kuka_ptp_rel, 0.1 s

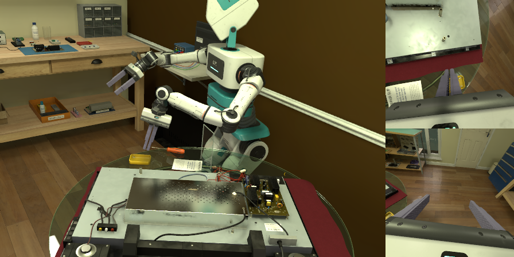R joints 70 41 -64 108 -145 72 55, 648 -158 267, 81 11 -57, 13 -99 0, 128. L joints 60 42 -52 93 -124 94 107, 572 273 131, 29 2 -96, 90 -36 26, 5. Torso joints 307. Base. Camera 923 1664 888, -34 -84 -42, -94 35 6

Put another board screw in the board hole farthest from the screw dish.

L: PTP_REL {A1 -1.34, A2 3.82, A3 0.99, A4 2.70, A5 -1.09, A6 -2.13, A7 -0.39}
L: GRIP(0.0)
